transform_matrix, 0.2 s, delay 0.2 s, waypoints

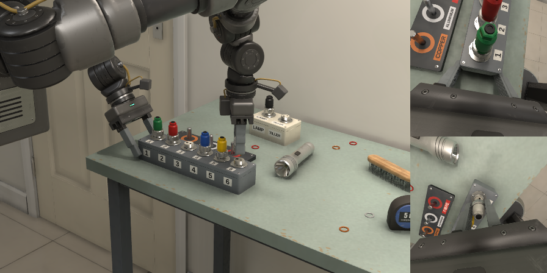R 571 -224 97, 0 0 -100, -67 -74 0, 27. L 528 41 20, 8 -61 -79, -99 -14 0, 70. Base. Camera -449 -1148 723, 64 65 -40, 71 -70 1
right matrix: 0.738 -0.674 -0.001 0.571 -0.674 -0.738 -0.001 -0.224 0.000 0.001 -1.000 0.097; gripper: 0.027
left matrix: 0.108 -0.991 0.084 0.528 -0.781 -0.137 -0.609 0.041 0.615 0.000 -0.788 0.020; gripper: 0.070
base: 0.000 0.000 0.000

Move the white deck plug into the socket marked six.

right matrix: 0.739 -0.674 0.000 0.571 -0.674 -0.739 0.000 -0.224 0.000 0.000 -1.000 0.086; gripper: 0.000
left matrix: 0.112 -0.991 0.077 0.527 -0.782 -0.136 -0.608 0.041 0.613 0.007 -0.790 0.020; gripper: 0.060
base: 0.001 0.000 -0.001
